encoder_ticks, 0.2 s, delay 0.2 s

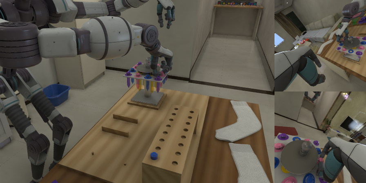R joints 118 23 -93 88 88 -46 3, 782 151 175, 1 6 -100, 45 89 6, 6, tips 24 40 133, 27 76 135, 9 56 78. L joints 84 78 -32 105 90 -77 -2, 672 483 346, 1 0 -100, -91 42 -1, 17, tips 22 -32 153, 23 -85 155, 9 -54 93. Torso joints 410. Base. Camera 1095 -751 571, -39 80 -45, 90 44 -1
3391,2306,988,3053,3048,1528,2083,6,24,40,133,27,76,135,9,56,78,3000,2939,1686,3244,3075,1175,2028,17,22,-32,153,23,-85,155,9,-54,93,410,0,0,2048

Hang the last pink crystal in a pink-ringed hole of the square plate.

3392,2306,990,3053,3049,1526,2083,7,24,39,133,27,77,135,9,56,78,3001,2939,1686,3244,3075,1175,2028,17,22,-32,153,23,-85,155,9,-54,93,410,0,0,2048
